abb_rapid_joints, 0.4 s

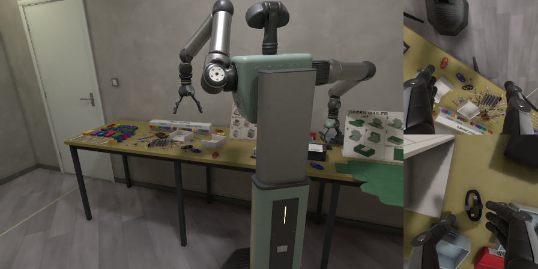R joints 90 78 -123 80 -58 5 14, 406 -609 63, -1 0 -100, 18 98 0, 57, tips 0 -38 145, 23 36 146, 0 36 147, -23 36 147. L joints 153 -17 146 132 32 29 81, 402 328 337, 0 1 -100, 0 100 1, 126, tips 0 76 145, 23 -74 147, 0 -74 147, -23 -74 147. Torso joints 826. Base. Camera -979 451 659, 94 -13 -32, -16 -99 -4
T_ROB_R: MoveAbsJ [90.0,78.1,-123.1,80.3,-57.6,5.2,14.3], vmax, fine, tool0;
T_ROB_R: g_MoveTo 56.7;
T_ROB_R: Set_thumb [0.0,-38.2,145.4];
T_ROB_R: Set_index [23.0,36.3,146.4];
T_ROB_R: Set_middle [0.0,36.2,146.6];
T_ROB_R: Set_ring [-23.0,36.1,146.6];
T_ROB_L: MoveAbsJ [153.2,-17.0,145.7,132.0,32.2,28.5,80.7], vmax, fine, tool0;
T_ROB_L: g_MoveTo 126.1;
T_ROB_L: Set_thumb [0.0,75.7,144.9];
T_ROB_L: Set_index [23.0,-74.1,146.5];
T_ROB_L: Set_middle [0.0,-74.1,146.5];
T_ROB_L: Set_ring [-23.0,-74.1,146.5];
Set_torso [826.2];
Set_base [0.0,0.0,0.0];

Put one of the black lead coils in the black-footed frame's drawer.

T_ROB_R: MoveAbsJ [85.9,75.9,-123.6,79.1,-52.9,5.7,14.4], vmax, fine, tool0;
T_ROB_R: g_MoveTo 56.5;
T_ROB_R: Set_thumb [0.0,-38.1,145.5];
T_ROB_R: Set_index [23.0,36.7,147.1];
T_ROB_R: Set_middle [0.0,36.2,147.1];
T_ROB_R: Set_ring [-23.0,36.8,147.0];
Set_base [-0.1,0.1,0.0];
